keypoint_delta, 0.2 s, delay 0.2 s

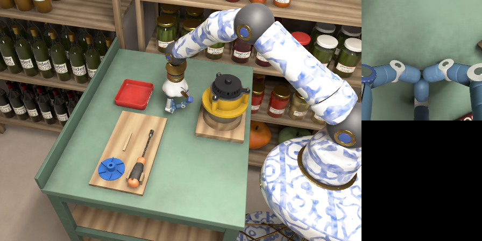R 4 876 874, 0 100 1, -100 0 -6, 5, tips 0 -11 133, 10 4 132, -8 4 133. Base. Camera 879, 2 73 68, 100 -3 0

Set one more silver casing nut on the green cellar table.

R500500500516501501485501499t500492500i506505500m492505500 B500500500
